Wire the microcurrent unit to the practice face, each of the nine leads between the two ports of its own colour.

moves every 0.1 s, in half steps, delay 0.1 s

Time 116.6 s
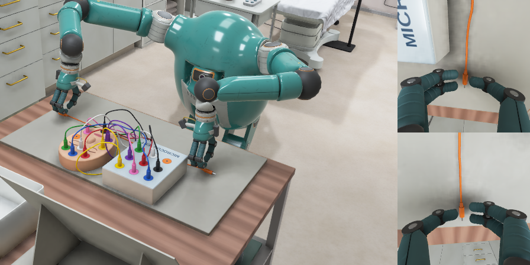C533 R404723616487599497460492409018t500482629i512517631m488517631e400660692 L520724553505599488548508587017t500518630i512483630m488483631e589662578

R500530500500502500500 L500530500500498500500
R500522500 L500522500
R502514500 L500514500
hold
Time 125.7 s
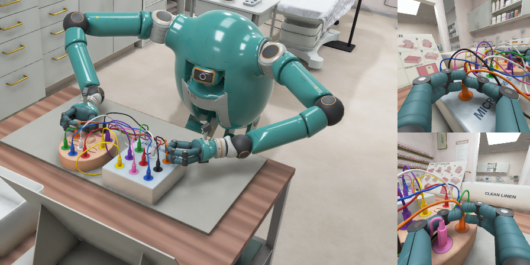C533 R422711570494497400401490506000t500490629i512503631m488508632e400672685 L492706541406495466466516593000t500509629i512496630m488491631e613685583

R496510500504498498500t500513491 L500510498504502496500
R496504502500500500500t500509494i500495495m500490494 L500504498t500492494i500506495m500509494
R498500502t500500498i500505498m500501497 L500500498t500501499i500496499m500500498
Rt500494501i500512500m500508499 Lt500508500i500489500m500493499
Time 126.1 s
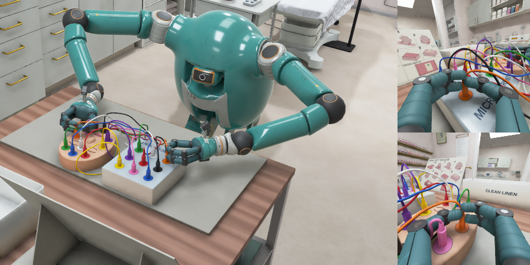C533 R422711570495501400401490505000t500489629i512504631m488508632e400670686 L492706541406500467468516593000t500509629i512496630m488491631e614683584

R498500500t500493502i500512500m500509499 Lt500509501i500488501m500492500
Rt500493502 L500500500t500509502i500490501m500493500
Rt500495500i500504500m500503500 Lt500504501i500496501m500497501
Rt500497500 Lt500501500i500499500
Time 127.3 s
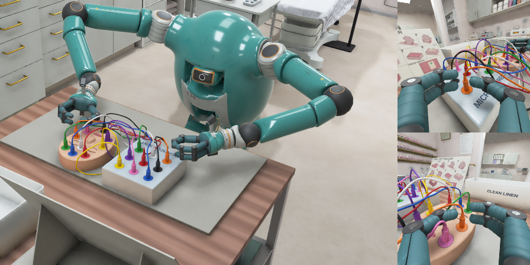C533 R422704575503509400401490496018t500482630i512517630m488517630e398661697 L499701543406509466468520593017t500518630i512483631m488484631e621672588

R495432530512484501500t500488500i500512500m500512500 L527430511498502482500t500513501i500488500m500487500
R490438535509484505500 L527432507500504484500
R473448541511486505500i500508500m500508500 L540440501502506484500
R459458546513488506500 L553450494506506485500e536480534
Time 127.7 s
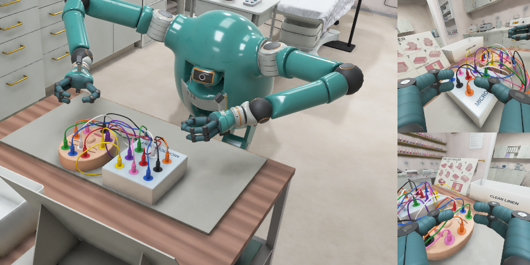C533 R421691581513516402402488485036t500473630i512526631m488526631e398656707 L504688545407519467472525593036t500528630i512474631m488474631e625660592

R450468549516490504500 L564460487510506487500e535490532
R446476546518492500500 L564468485511508489500t500500499
R456482537518492500500 L554478486515506492500
R467488526518492500500 L542486489517504496500
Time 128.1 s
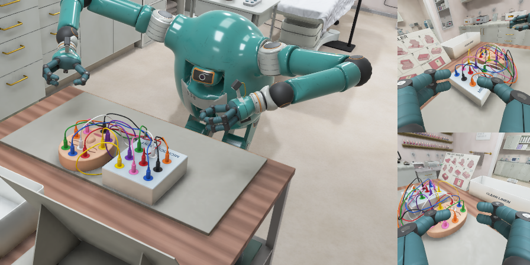C533 R411683592519528406403488477042t500470630i512529631m488529631e398656721 L517679543409530473479521595042t500531630i512471631m488471631e633657600

R482494514510494499500 L521492494
hold
hold
L500502500
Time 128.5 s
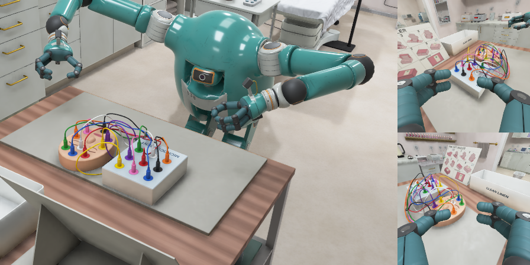C533 R406682596523535409404490472042t500470630i512529631m488529631e399656723 L523677541409534477481515597042t500531629i512471631m488471631e634656601

hold
hold
hold
hold
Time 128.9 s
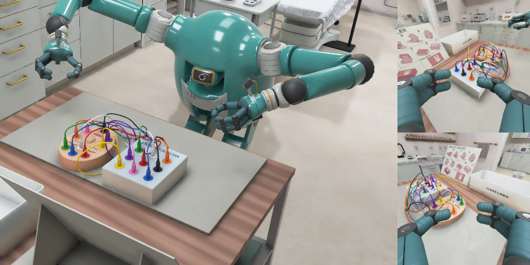C533 R406682596523535409404490472042t500470630i512529631m488529631e399656723 L523677541409534477481515597042t500531629i512471631m488471631e634656601

R500502500
hold
hold
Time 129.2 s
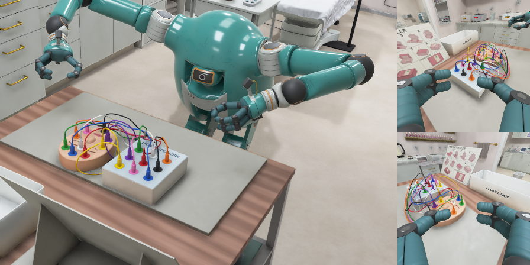C533 R406682596523535409404490472042t500470630i512529631m488529631e399656723 L523677541409534477481515597042t500531629i512471631m488471631e634656601

hold
hold
hold
hold
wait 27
done
